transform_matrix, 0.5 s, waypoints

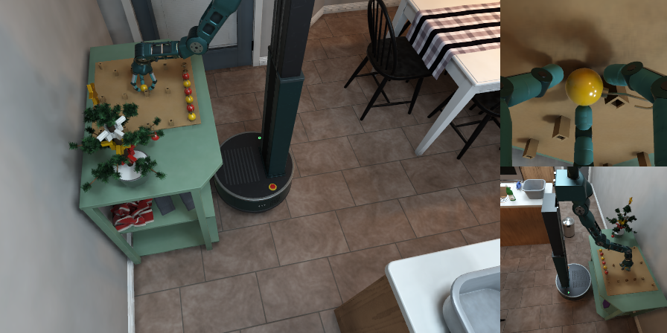R 541 -164 857, 16 11 -98, -19 98 8, 45, tips 0 -31 153, 26 15 152, -27 15 152. Base. Camera 288 1121 2048, -12 -52 -85, -98 20 2
matrix: -0.969 -0.188 0.163 0.541 -0.171 0.979 0.111 -0.164 -0.180 0.080 -0.980 0.857; gripper: 0.045; thumb: 0.000 -0.031 0.153; index: 0.026 0.015 0.152; middle: -0.027 0.015 0.152
base: 0.000 0.000 0.000

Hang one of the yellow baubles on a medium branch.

matrix: -0.968 -0.188 0.164 0.541 -0.171 0.979 0.109 -0.164 -0.182 0.078 -0.980 0.856; gripper: 0.035; thumb: 0.000 -0.026 0.153; index: 0.022 0.013 0.152; middle: -0.023 0.013 0.152
